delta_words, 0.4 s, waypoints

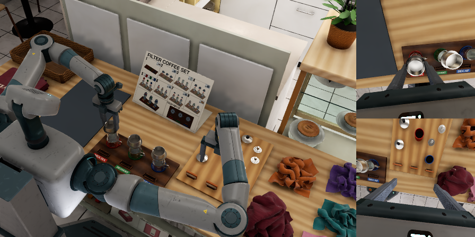R 202 1144 810, 0 100 0, 89 0 -46, 128. L -278 1230 1089, 0 100 0, 89 0 -46, 57. Base. Camera 1381, 3 73 68, 100 -3 0

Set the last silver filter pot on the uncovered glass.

R right 1 tipaway 0 L right 2 down 10 tipaway 0 close 4 B500500500
